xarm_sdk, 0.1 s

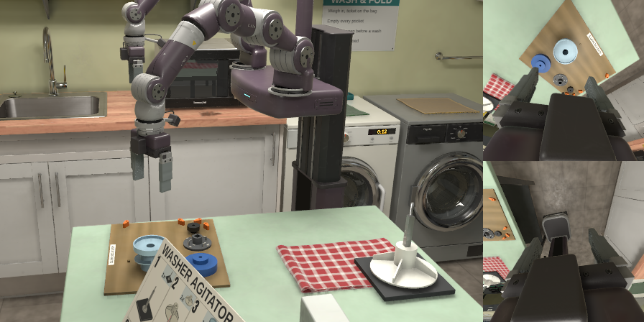R 459 -167 356, 0 -1 -100, 0 -100 1, 94. L 518 429 245, 1 0 -100, 46 -89 0, 94. Base. Camera 734 1714 761, -31 -89 -34, -95 32 2
right.set_servo_cartesian([458.8, -166.6, 356.3, 179.7, -0.2, 0.0])
right.set_gripper_position(850)
left.set_servo_cartesian([518.1, 428.8, 244.9, 179.8, -0.3, 27.6])
left.set_gripper_position(850)
base.move(0.0, 0.0, 0.0)

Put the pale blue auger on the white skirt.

right.set_servo_cartesian([459.8, -166.6, 355.9, 179.7, -0.1, 0.0])
left.set_servo_cartesian([520.0, 428.7, 234.5, 179.8, -0.4, 27.6])
base.move(0.2, 0.0, 0.0)
